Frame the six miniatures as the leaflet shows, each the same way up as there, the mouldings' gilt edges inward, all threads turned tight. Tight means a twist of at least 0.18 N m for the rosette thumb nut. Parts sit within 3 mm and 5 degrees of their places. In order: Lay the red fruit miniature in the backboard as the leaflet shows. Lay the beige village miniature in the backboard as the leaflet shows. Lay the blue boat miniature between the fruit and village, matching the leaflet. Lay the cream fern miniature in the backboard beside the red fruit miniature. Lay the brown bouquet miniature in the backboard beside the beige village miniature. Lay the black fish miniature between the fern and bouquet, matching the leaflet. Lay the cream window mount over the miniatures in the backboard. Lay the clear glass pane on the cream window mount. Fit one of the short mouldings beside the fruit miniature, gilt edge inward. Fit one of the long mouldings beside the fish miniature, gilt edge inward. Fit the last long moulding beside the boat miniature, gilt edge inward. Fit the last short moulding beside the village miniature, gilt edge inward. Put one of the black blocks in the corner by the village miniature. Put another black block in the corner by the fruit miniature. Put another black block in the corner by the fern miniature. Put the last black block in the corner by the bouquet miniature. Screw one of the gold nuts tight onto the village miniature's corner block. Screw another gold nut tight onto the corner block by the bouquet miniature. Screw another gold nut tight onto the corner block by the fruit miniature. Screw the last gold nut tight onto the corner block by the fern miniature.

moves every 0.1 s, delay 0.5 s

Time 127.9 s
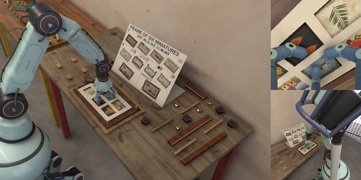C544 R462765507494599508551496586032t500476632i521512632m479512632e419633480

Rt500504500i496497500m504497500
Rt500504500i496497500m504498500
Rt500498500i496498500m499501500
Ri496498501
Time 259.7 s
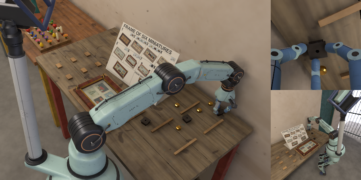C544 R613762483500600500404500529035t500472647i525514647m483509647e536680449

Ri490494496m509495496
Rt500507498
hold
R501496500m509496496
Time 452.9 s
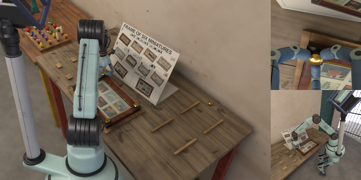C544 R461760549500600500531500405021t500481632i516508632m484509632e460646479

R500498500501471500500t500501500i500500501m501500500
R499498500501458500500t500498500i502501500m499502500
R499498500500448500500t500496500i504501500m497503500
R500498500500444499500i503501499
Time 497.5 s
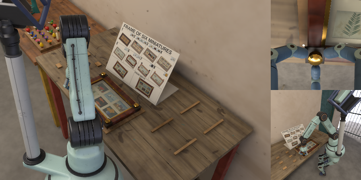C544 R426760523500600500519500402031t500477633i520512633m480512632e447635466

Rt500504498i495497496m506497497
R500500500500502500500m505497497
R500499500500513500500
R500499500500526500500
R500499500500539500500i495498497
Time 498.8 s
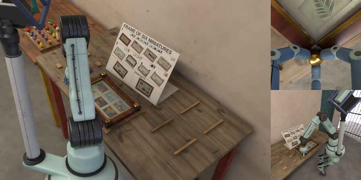C544 R426760523500600500437500422021t500481632i515508633m483510632e447635466

R501499500500555501500i492497495m507495495
R501499500500555501500
R501499500500555500500
R501499500499555500500i492497495
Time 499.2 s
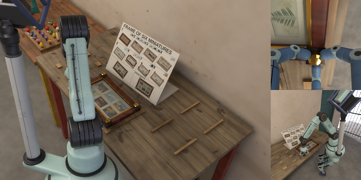C544 R426760523500600500400500495021t500481632i515508633m484510632e447635466

R501499500499554501500
R501500500500555500500m506495496
R502499499500555500500i492498495
R501499499500554500500
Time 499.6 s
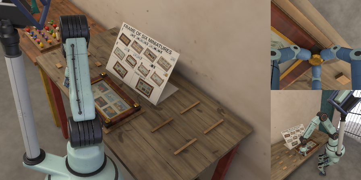C544 R426760523500600500429500570021t500482632i515509633m484511632e447635466

R501499499499555500500
R501499499499556500500
R501500499500555500500
R501500499500555500500
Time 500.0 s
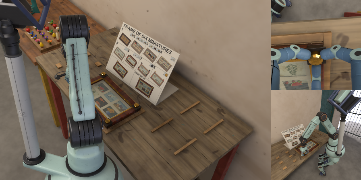C544 R425760523500600500504500600021t500481632i516508633m484510632e447635466

R501499498500555500500
R501499498500555500500
R501499498500555500500
R501499499500556500500
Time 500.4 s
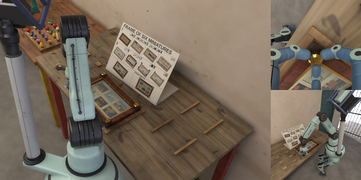C544 R426760523500600500576500564021t500481632i515509632m484510632e447635466

R500500499500554500500
R500499499499547500500
R500499499499537501500
R500499499500522500500
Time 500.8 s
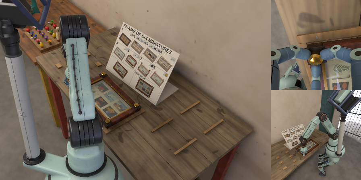C544 R426760523500600500599500487021t500481632i515508632m484510632e447635466

hold
Rt500503498i493499497m505497497
Rt500504498m506497496
R500499500500498500500t500503498i494499497m505498497
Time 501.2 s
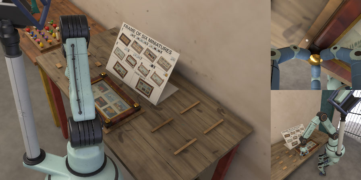C544 R426760523500600500565500424021t500481632i515508632m484509632e447635466

R500499500500487500500t500501499i498500499m502499499
R500499499500473500500t500499500i501500500m499500500
R500498499500458500500t500497500i503501500m497501500
R500498499500447500500t500496500i504502500m497502500
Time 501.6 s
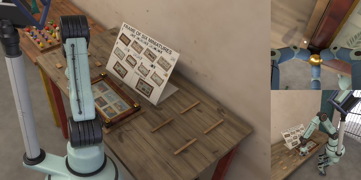C544 R426760523500600500554500416021t500481632i515508632m484509632e447635466

R500499500501442500500
R500500500501441500500t500499500
R500500500500442500500i502501500m499501500
R500499500500443500500
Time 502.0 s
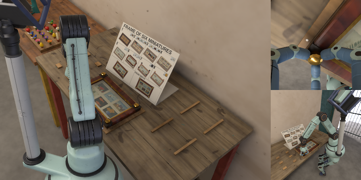C544 R426760523500600500576500434023t500479632i516509633m483510633e447635466

R500500501500442500500
R500500500500442500500
R500500500500442500500
R500500500500442500500
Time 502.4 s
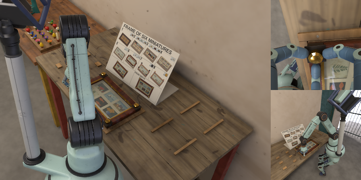C544 R426760523500600500599500515030t500476632i519511633m480511633e447635466

R500500500500442500500
R500500500500442500500
R500500500500442500500
R500500500500441500500
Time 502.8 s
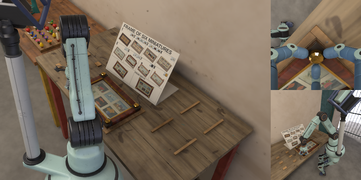C544 R426760523500600500551500586031t500476632i520512633m480512633e447635466

R500500500501442500500
R500500500501442500500
R500500500500442500500
R500500500500442500500
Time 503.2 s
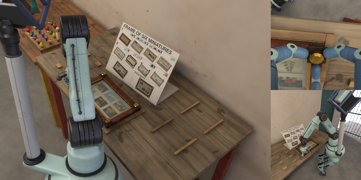C544 R426760523500600500467500594031t500476632i520512633m480512633e447635466

R500500500501443500500
R500500500501442500500
R500500500500441499500
R500500500500441499500
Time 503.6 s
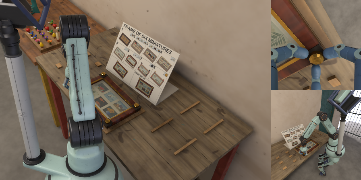C544 R426760523500600500406500534031t500476632i520512633m480512633e447635466

R500500500501442500500
R500501500501443500500
R500501500500450500500
R500501500500461500500
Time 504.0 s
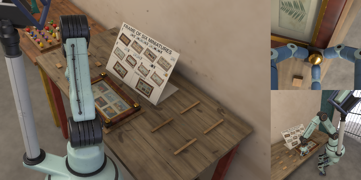C544 R426760523500600500413500450031t500476632i520512633m480512633e447635466

R500501500500478500500
hold
R500500500500499500500
hold
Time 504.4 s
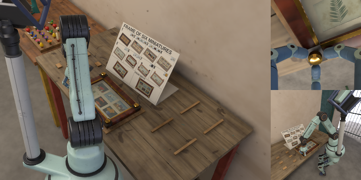C544 R426760523500600500481500402031t500476632i520512633m480512633e447635466

Rt500505500i496497500m504497500
hold
Rt500505500i495498500m504497500
Rt500499500i495498500m502499500
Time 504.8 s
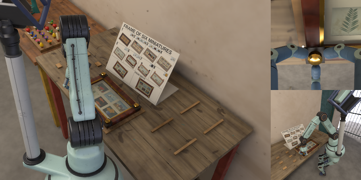C544 R426760523500600500509500400031t500476632i520512633m480512633e447635466

Rt500498500i495498500m500500499
Rt500502498i497498497m504498497
Rt500508496i492495494m510495494
Rt500510495i490494492m512493492
R500499500500502500500t500508496m511493493
